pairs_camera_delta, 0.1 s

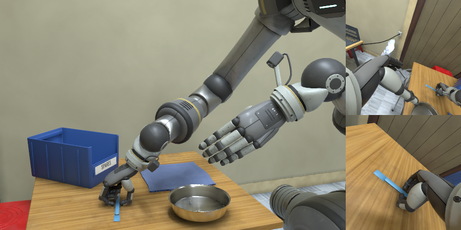R -142 234 863, 0 98 20, -99 2 -12, 4, tips 15 27 90, 15 51 91, 5 36 62, -8 33 56, -18 33 50. L 86 42 615, -57 47 67, 62 -30 73, 81, tips 13 10 103, 18 -89 104, 3 -89 105, -11 -90 102, -24 -88 86. Camera 952, 0 -98 -20

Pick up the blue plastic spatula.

R: position x=+0 y=+0 z=+0 grip=-3 thumb thumb_x=+0 thumb_y=+0 thumb_z=+0 index index_x=+1 index_y=-3 index_z=+0 middle middle_x=+0 middle_y=+0 middle_z=-1 ring ring_x=+0 ring_y=+0 ring_z=+0 little little_x=+0 little_y=+0 little_z=+0 | L: position x=+0 y=+0 z=+0
